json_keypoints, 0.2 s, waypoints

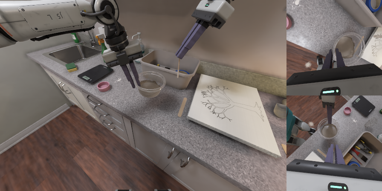R 550 -152 255, -2 43 -90, 100 4 0, 8. L 495 33 144, 3 -26 -96, 12 -96 26, 14. Base. Head 0 45. Camera 152 0 413, 71 0 -71, 0 -100 0
{"right": {"points": [551.5, -203.4, 363.6, 535.7, -152.8, 255.0, 563.6, -151.7, 255.0]}, "left": {"points": [490.8, 64.1, 260.0, 496.6, 16.4, 148.8, 492.7, 48.8, 139.8]}, "base": [0.0, 0.0, 0.000], "head": [-0.002, 0.785]}

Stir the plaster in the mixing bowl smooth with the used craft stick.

{"right": {"points": [550.4, -203.5, 363.5, 538.6, -152.6, 255.0, 558.7, -151.9, 255.0]}, "left": {"points": [471.8, 64.2, 288.0, 476.8, 23.1, 174.9, 474.5, 42.2, 169.7]}}
